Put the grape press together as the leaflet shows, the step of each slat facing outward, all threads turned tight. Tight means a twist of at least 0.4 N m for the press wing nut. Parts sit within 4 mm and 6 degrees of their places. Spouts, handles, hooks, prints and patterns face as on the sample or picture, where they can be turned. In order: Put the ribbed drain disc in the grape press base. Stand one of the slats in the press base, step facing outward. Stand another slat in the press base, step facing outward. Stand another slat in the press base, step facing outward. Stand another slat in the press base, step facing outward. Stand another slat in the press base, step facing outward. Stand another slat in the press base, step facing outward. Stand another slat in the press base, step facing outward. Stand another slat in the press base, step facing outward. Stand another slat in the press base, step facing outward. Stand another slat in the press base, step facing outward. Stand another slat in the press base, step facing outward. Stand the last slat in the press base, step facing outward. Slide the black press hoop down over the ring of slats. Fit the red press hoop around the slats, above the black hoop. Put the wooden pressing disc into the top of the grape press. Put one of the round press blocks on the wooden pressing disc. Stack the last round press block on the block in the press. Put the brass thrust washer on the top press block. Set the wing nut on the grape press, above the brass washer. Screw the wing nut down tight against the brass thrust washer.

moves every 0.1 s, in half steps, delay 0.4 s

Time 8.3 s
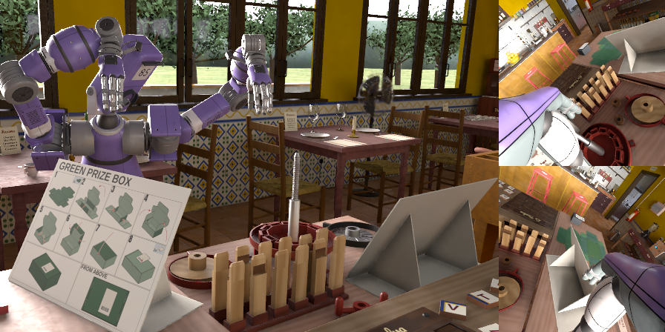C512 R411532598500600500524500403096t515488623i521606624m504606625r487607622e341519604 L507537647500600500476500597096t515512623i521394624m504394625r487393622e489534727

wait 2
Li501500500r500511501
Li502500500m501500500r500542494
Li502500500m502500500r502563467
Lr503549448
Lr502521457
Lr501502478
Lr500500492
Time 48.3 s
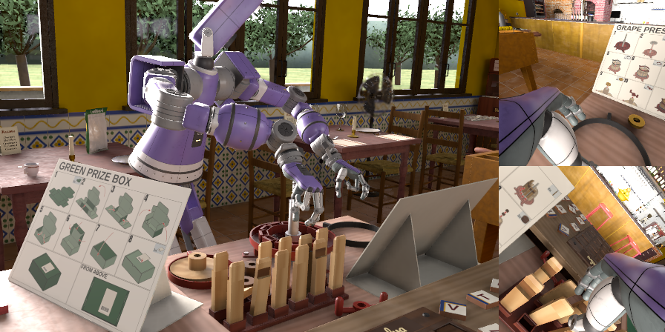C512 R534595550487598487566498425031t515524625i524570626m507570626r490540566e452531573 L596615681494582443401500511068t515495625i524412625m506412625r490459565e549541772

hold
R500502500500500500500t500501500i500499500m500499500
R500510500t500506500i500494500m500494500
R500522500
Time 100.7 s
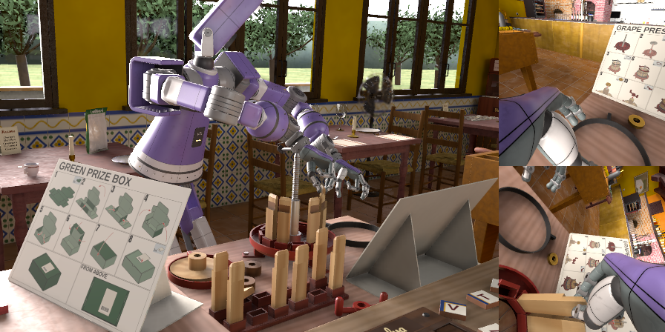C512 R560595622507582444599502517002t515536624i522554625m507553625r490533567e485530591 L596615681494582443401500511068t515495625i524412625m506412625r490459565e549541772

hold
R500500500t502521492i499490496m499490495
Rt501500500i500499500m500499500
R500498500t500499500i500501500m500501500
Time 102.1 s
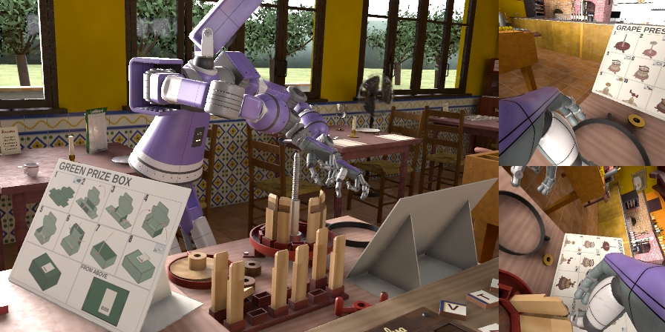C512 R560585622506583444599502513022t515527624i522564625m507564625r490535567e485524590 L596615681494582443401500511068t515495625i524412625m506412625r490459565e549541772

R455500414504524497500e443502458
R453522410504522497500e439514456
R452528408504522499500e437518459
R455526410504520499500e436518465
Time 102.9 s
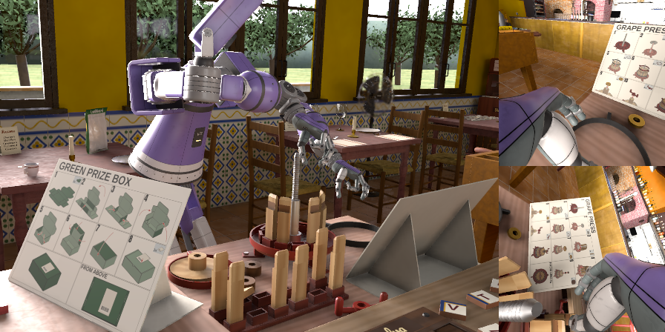C512 R547569597491587451598499479030t515524625i524569625m506569625r490540566e469516579 L596615681494582443401500511068t515495625i524412625m506412625r490459565e549542772

R452528408504522499500e441514484
R455526410504520497500e444512488
R452528408504520497500e444512490
R453526410504520497500e450510493
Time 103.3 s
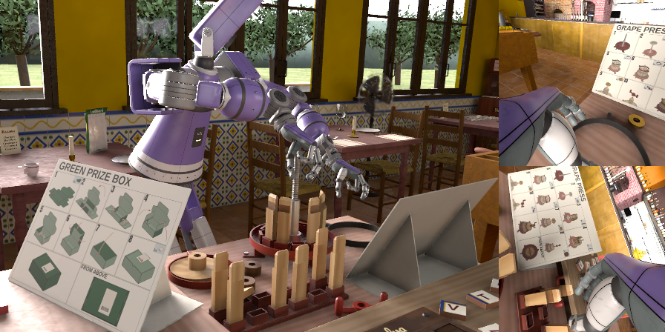C512 R536574578485589456593497464030t515524625i524569625m506569625r490540566e454519573 L596615681494582443401500511068t515495625i524412625m506412625r490459565e549541772

R452526408504520497500e457510496
R453526410504520497500e463510497
R453526410504522497500e469510498
R450528408504522499500e476510499
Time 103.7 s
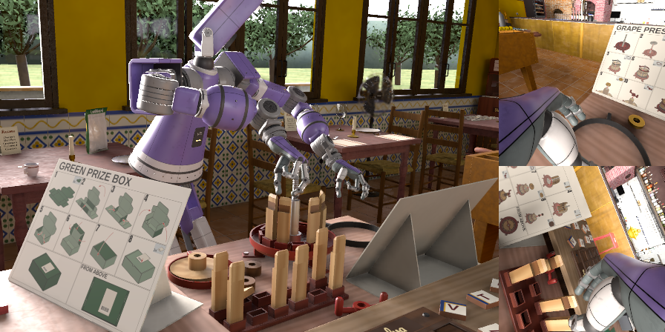C512 R526581558480590462586498450030t515524625i524569625m506569625r490540566e442522570 L596615681494582443401500511068t515495625i524412625m506412625r490459565e549541772

R455524410504520497500e482508501
R453526410504520497500e488510500
R452526408504520497500e494510501
R453526414504520497500
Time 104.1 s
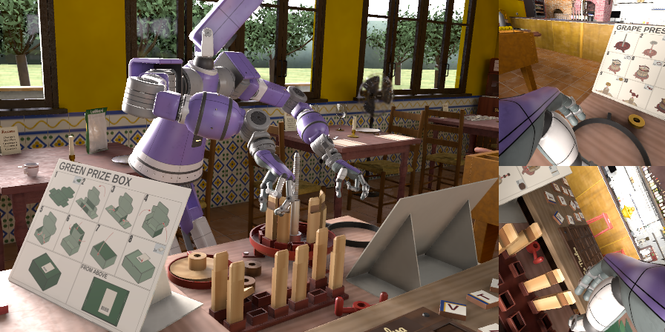C512 R515587539476592468577498436030t515524625i524569625m506569625r490540566e433524570 L596615681494582443401500511068t515495625i524412625m506412625r490459565e549542772

R458522419502518498500
R467520438502514500500
R482508462502508498500
R491504481
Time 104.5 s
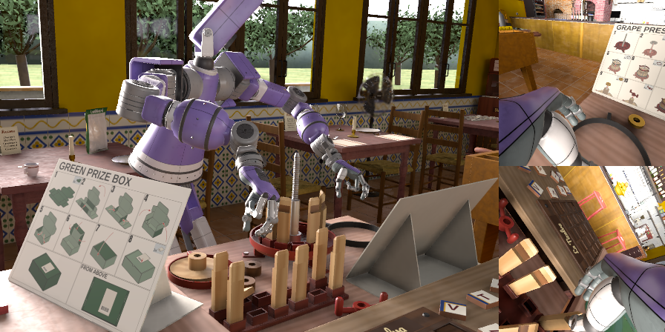C512 R504593519473593475566500425030t515524625i524569625m506569625r490540566e431526570 L596615681494582443401500511068t515495625i524412625m506412625r490459565e549541772

R497502494
hold
hold
R500510500t500504500i500498500m500498500
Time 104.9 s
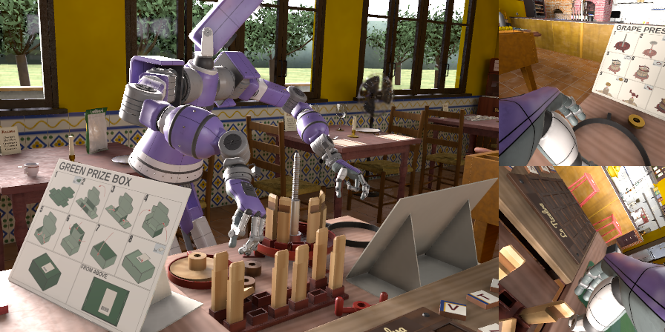C512 R497596506472594481558501419030t515524625i524569625m506569625r490540566e433529570 L596615680494582443401500511068t515495625i524412625m506412625r490459565e549541772

R500524500t500506500i500496500m500496500
R500536500i500496500
R500540500t500505500i500495500m500496500
R500538500t500505500i500495500m500496500
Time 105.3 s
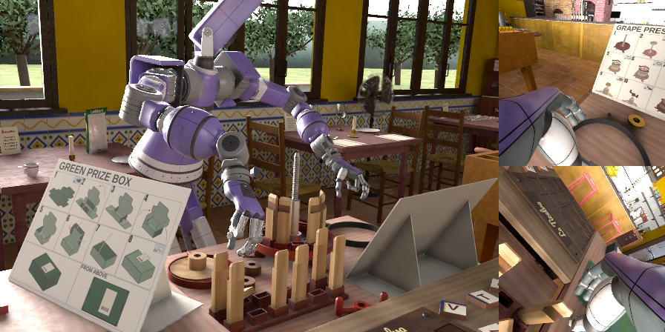C512 R496597505472594480558500418030t515524625i524569625m506569625r490540566e433529570 L596615681494582443401500511068t515495625i524412625m506412625r490459565e549541772

R500528500t500505500i500495500m500496500
R500516500t500505500i500495500m500496500
Rt500505500i500495500m500496500
Rt500505500i500495500m500496501
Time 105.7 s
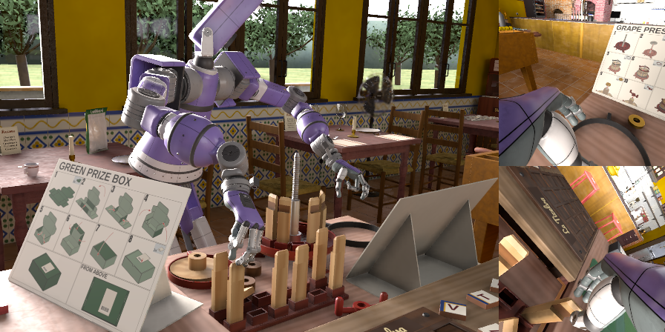C512 R496603505472594480558500418019t515530625i524564625m506565625r490540566e434532571 L596615681494582443401500511068t515495625i524412625m506412625r490459565e549541772

Rt500501500i500498500m500496501
Ri499500499m500498500
R500500500t502518493i498491497m500494496r500501499
Rt504534484i497484493m499487492r500500497
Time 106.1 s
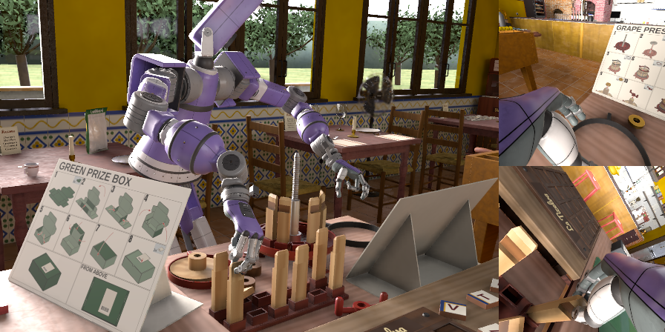C512 R496607505472594480558500418008t515536625i524558626m506560625r490540566e435534571 L596615681494582443401500511068t515495625i524412625m506412625r490459565e549541772

Rt506542475i495478490m499482489
Rt506541476r500494500
Rm500482489r500495500
Rr500495501
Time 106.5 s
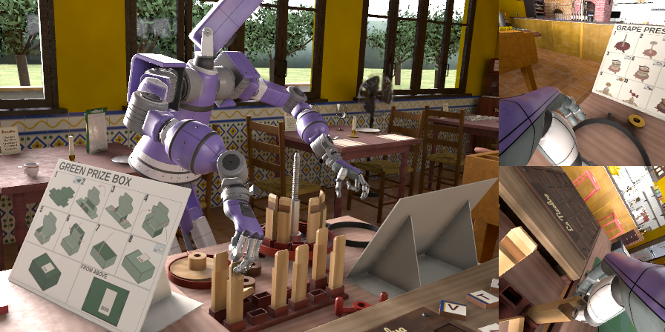C512 R496607505472594480558500418005t515537625i524557625m506557625r490540566e435534571 L596615681494582443401500511068t515495625i524412625m506412625r490459565e549541772

Rr500498501
hold
hold
hold
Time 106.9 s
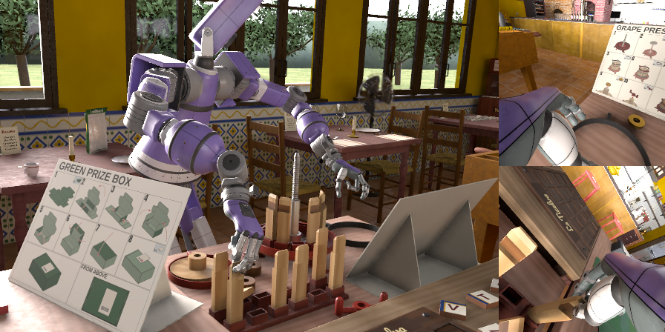C512 R496607505472594480558500418002t514539624i526555625m504557624r490535564e435534571 L596615681494582443401500511068t515495625i524412625m506412625r490459565e549541772

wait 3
R500482500e499486496
R500462500
R500440502500486500500
R499426504500470502500
R502426512500458500500
R507442523500452500500
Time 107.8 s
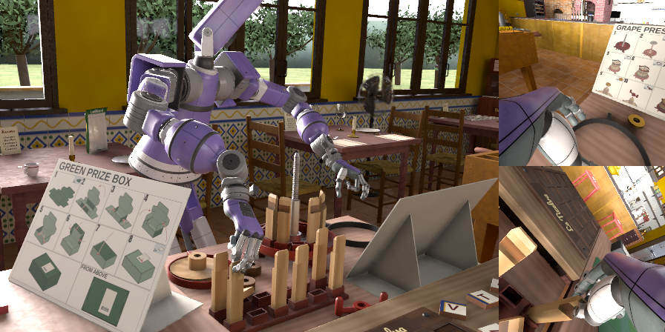C512 R496606505472594480558500418002t514539624i526555625m504557624r490534565e435533571 L596615681494582443401500511068t515495625i524412625m506412625r490459565e549541772

R518464542500448500500
R527484561502446500500
R531496572502448500500e474490504
R531500576500448500500
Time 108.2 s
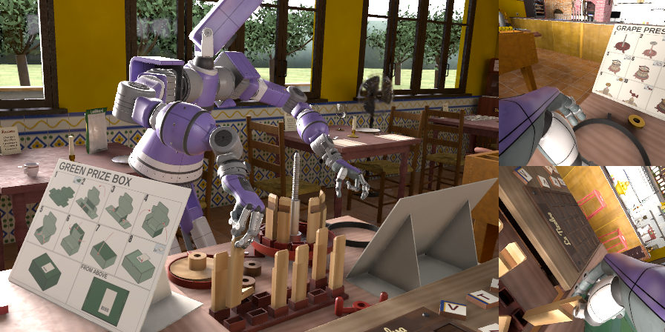C512 R497592506476594475573500431002t514539624i526555625m504557624r490534565e427527570 L596615681494582443401500511068t515495625i524412625m506412625r490459565e549541772

R531500576500446500500
R531502576502446502500
R531500576502448502500
R533500576502446500500
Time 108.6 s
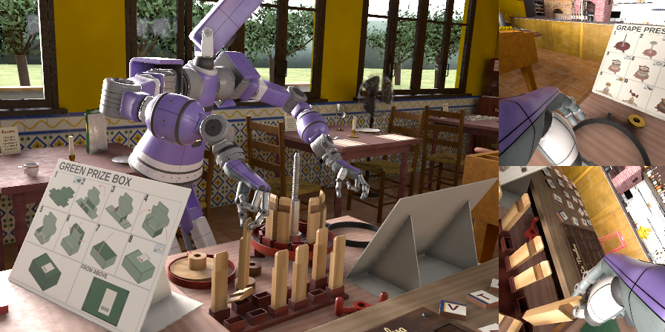C512 R502587518488594468594500465002t514539624i526555625m504557624r490534565e419524571 L596615681494582443401500511068t515495625i524412625m506412625r490459565e549541772

R533500576502446500500
R531502576500446500500
R533500574500446500500e520502497
R533502574502446500500e528502496
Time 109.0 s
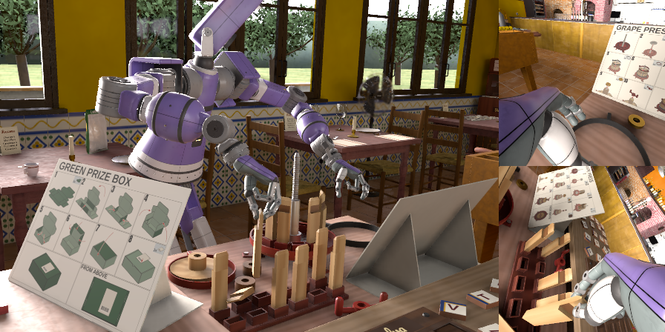C512 R510586534501594466600501504002t514539624i526555625m504557624r490534565e417524571 L596615681494582443401500511068t515495625i524412625m506412625r490459565e549541772

R533500576502446500500
R533500574500446500500
R533500572500448500500
R533500574500446500500
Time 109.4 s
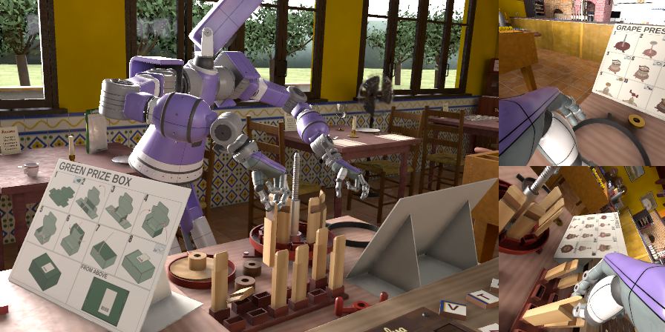C512 R517587550514594469590501543002t514539624i526555625m504557624r490534565e420525571 L596615681494582443401500511068t515495625i524412625m506412625r490459565e549541772

R533500572500448500500
R535500572500448500500e561506503
R533500572500446500500e568504506
R535498572500448500500e570506510
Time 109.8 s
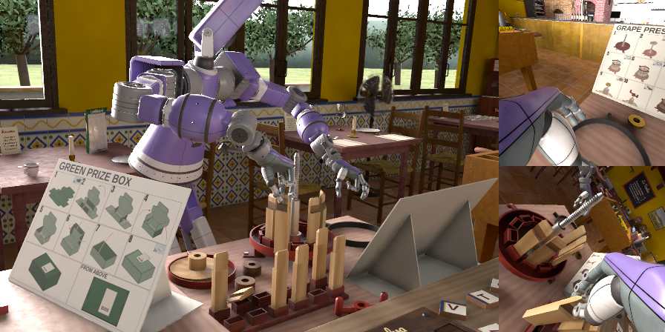C512 R525586567526594477566500575002t514539624i526555625m504557624r490534565e428528570 L596615681494582443401500511068t515495625i524412625m506412625r490459565e549541772

R532500570502450502500e573510514
R532502566500452502500e571510518
R520508544500462500500e553508517
R509512521500476500500
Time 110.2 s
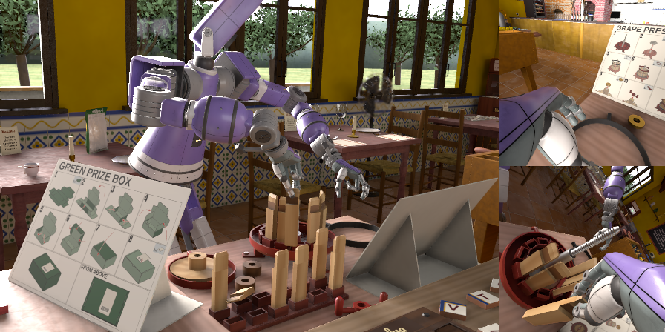C512 R533586583533594489531500595002t514539624i526555625m504557624r490534565e441529571 L596615681494582443401500511068t515495625i524412625m506412625r490459565e549541772

R503510506500490500500
hold
hold
R500504498500504500500
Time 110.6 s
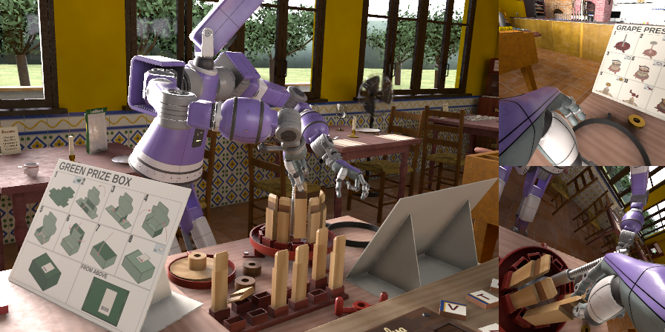C512 R539587597534594501497500600002t514539624i526555625m504557624r490534565e455531574 L596615681494582443401500511068t515495625i524412625m506412625r490459565e549541772

R500506498500508502500
R498508498503510504500
R498506498503510504500
hold
